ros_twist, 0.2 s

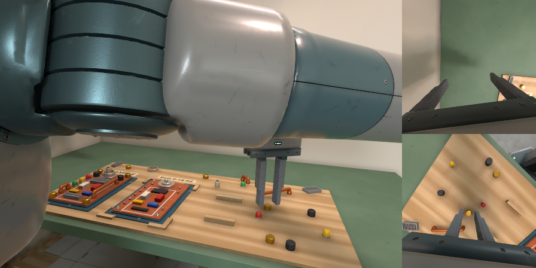R 501 -424 37, 0 0 -100, -37 93 0, 34. L 804 275 112, 0 0 -100, 8 -100 0, 128. Base. Camera -135 -332 328, 97 13 -20, 14 -99 3

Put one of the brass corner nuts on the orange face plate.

right_twist: {linear: {x: 0.009, y: 0.001, z: -0.022}, angular: {x: 0.00, y: 0.00, z: 0.00}}
right_gripper: {position: 0.034}
left_twist: {linear: {x: 0.000, y: 0.000, z: 0.000}, angular: {x: 0.00, y: 0.00, z: 0.00}}
left_gripper: {position: 0.128}
cmd_vel: {linear: {x: 0.000, y: 0.000}, angular: {z: 0.00}}
